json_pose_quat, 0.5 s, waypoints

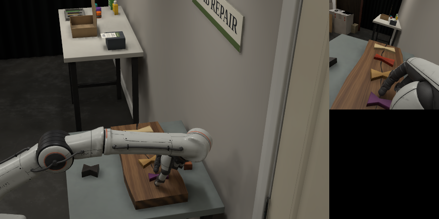R 639 302 63, -33 2 -94, -13 99 7, 25, tips 27 30 177, 30 97 178, 8 57 91, -14 54 83, -30 53 77. Base. Camera 754 -1006 1090, -7 86 -50, 100 8 1
{"arm": {"position": [0.639, 0.302, 0.063], "rotation": [0.168, 0.069, -0.983, -0.024], "gripper": 0.025, "thumb": [0.027, 0.030, 0.177], "index": [0.030, 0.097, 0.178], "middle": [0.008, 0.057, 0.091], "ring": [-0.014, 0.054, 0.083], "little": [-0.030, 0.053, 0.077]}, "base": [0.000, 0.000, 0.000]}

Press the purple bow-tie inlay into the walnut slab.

{"arm": {"position": [0.640, 0.286, 0.064], "rotation": [0.167, 0.069, -0.983, -0.026], "gripper": 0.020, "thumb": [0.030, 0.036, 0.177], "middle": [0.008, 0.056, 0.091], "ring": [-0.014, 0.053, 0.083], "little": [-0.029, 0.053, 0.078]}}
